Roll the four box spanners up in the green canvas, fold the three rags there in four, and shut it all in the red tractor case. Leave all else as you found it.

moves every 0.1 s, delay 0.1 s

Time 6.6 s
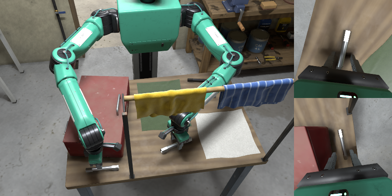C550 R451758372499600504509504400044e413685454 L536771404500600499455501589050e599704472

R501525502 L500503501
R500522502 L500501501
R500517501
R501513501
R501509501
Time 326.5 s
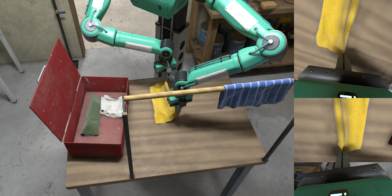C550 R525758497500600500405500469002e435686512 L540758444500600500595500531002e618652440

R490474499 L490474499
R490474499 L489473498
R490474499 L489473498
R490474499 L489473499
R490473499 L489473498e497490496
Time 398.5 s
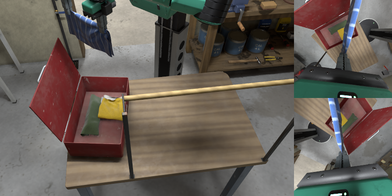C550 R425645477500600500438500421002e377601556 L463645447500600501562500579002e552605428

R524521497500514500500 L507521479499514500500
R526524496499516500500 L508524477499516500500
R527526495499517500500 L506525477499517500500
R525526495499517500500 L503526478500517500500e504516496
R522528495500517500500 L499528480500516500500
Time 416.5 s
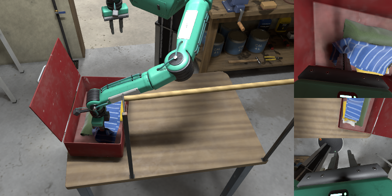C550 R466687505500600500405500468030e386603540 L449763418500600501503499600002e534670432

L500516492
L500515493
L500512496
L500509497
L501506499
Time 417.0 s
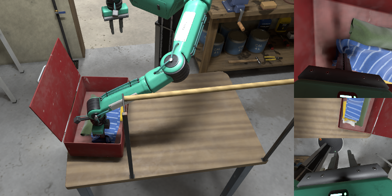C550 R466687505500600500405500468030e386603540 L449771414500600500503500600002e530675435

L501503499499500500510
L500500498500500500509
L500499497500500500517
L500499496
L500498495500500500511
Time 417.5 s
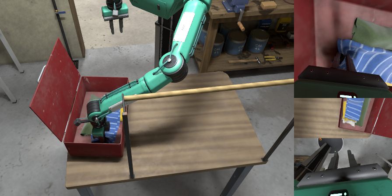C550 R466687505500600500405500468030e386603540 L449773412500600500503500600021e529676436

L500498495
L501498496500500500509
L501499496
L501498496
L501496499
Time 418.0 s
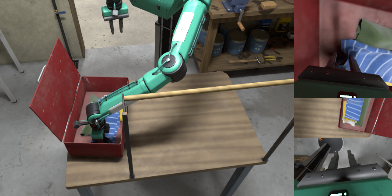C550 R466687505500600500405500468030e386603540 L449773409500600501503499600039e528676437

L501493502
L501491504
L501490505e500493497
L501493504
L500496503
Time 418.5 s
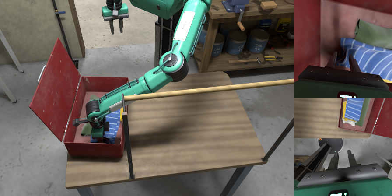C550 R466687505500600500405500468030e386603540 L449770410500600500503500600039e529674435

hold
hold
hold
L501499502501500500497
L502499504502500500494
L502500506504500500495
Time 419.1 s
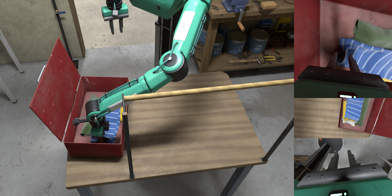C550 R466687505500600500405500469030e386603540 L449769411500600501503499600033e529674435

L502501507505500500494
L502504506504500500500
L502506505503500500500
L502507503502500500500
L501507501
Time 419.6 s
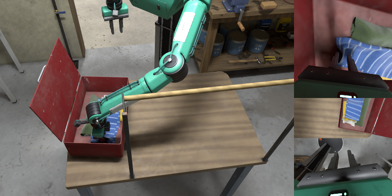C550 R466687505500600500405500468030e386603540 L450772413500600508503492600027e529676436

L500506501
L500504501
hold
hold
hold
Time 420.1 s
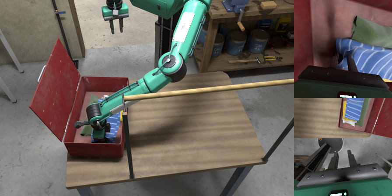C550 R466687505500600500405500468030e386603540 L450774413500600508503492600027e528677437

L501502502500500500494
L501502503501500500500
L501502504501500500494
L501502505
L501502506501500500494
L501502506502500500500
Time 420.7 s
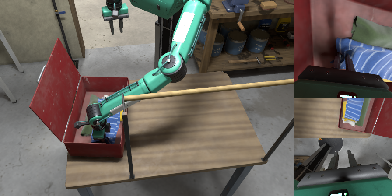C550 R466687505500600500405500469030e386603540 L450774413501600509503491600016e528677437

L501502506502500500497
L501502506
L501502506501500500497
L501502506
L501502506502500500500
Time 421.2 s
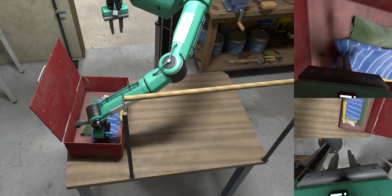C550 R466687505500600500405500468030e386603540 L449774415500600510503490599002e528678437

L501502506
hold
L501502505501500500504
hold
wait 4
L501500504
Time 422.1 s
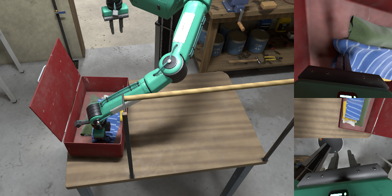C550 R466687505500600500405500468030e386603540 L449774415500599511502489599002e529678437

L502497505500500500500
L502491505498500500500
L501485505496500500500
L501481507495500500500
L501479509495500500500e505485492
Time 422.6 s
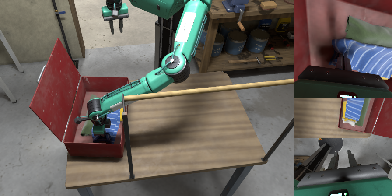C550 R466687505500600500405500469030e386603540 L450770417500600508502492600002e531676435

L501481509495500500500
L500484507495500500500
L501490506
hold
L501498501
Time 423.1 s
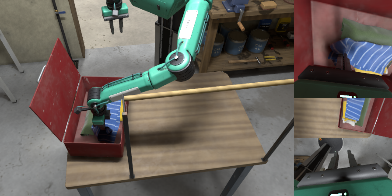C550 R466687505500600500405500468030e386603540 L450762421500600500502500600002e535670431

hold
hold
hold
L501503501
L502508500
L503514500
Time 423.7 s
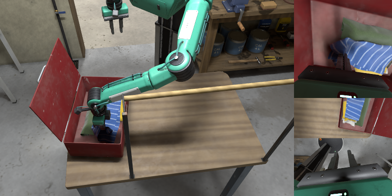C550 R466687505500600500405500468030e386603540 L450763421500600501502499600002e535670432

L503516499499500500500
L503516500
L503513501499500500500
L502511501498500500500
L501509501
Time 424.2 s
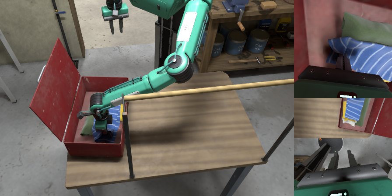C550 R466687505500600500405500468030e386603540 L451771420500600499502501600002e534674434

L501505501
L501502501499500500510
L501500499497500500509
L501499497494500501516
L501499496493500501500
